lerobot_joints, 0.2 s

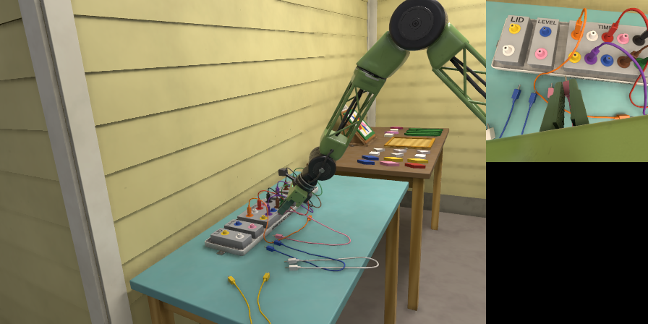R joints -1 36 115 159 12 2, 920 36 898, 64 8 -77, 31 -94 15, 11. Torso joints 554. Base. Camera 356 1053 1400, 55 -80 -26, -83 -55 -8
{"j1.pos": -1.3, "j2.pos": 36.1, "j3.pos": 115.0, "j4.pos": 159.4, "j5.pos": 11.5, "j6.pos": 1.6, "grip.pos": 10, "t1.pos": 553.7, "forward.pos": 0.0, "left.pos": 0.0, "turn_left.pos": 0.0}

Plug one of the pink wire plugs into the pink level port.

{"j1.pos": -2.7, "j2.pos": 34.7, "j3.pos": 110.5, "j4.pos": 161.1, "j5.pos": -2.5, "j6.pos": -4.0, "grip.pos": 0, "t1.pos": 553.7, "forward.pos": 0.0, "left.pos": -0.1, "turn_left.pos": 0.0}
